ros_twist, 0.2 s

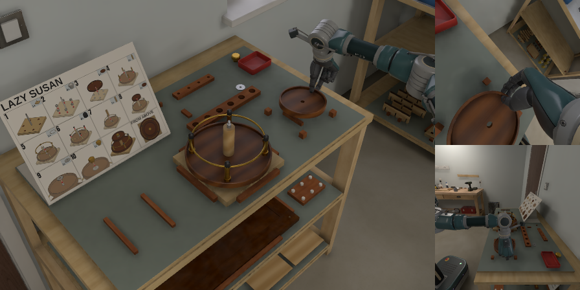R -35 -785 73, 31 16 -94, -83 -44 -35, 1, tips 15 37 124, 24 54 125, 5 53 126, -10 41 58, -21 40 53. Base. Camera 829 196 1066, -33 -63 -70, -89 46 0

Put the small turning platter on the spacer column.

twist: {linear: {x: 0.050, y: 0.015, z: 0.139}, angular: {x: -0.02, y: -0.01, z: 0.00}}
gripper: {position: 0.000}
thumb: {thumb_x: 0.000, thumb_y: 0.000, thumb_z: 0.000}
index: {index_x: 0.000, index_y: 0.000, index_z: 0.000}
middle: {middle_x: 0.000, middle_y: 0.000, middle_z: 0.000}
ring: {ring_x: 0.000, ring_y: 0.000, ring_z: 0.000}
little: {little_x: 0.000, little_y: 0.000, little_z: 0.000}
cmd_vel: {linear: {x: 0.000, y: 0.000}, angular: {z: 0.00}}
